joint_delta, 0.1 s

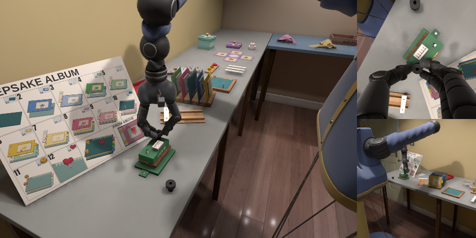R joints 106 16 -111 117 -69 7 155, 605 46 93, -1 0 -100, 82 57 -1, 15, tips 0 -20 176, 15 17 176, -15 19 177. Torso joints 660. Base. Camera 303 552 509, 36 -77 -54, -90 -43 1

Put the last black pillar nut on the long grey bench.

R512495484500517504278485t500515494i500492497m500488496 T502 B500500500
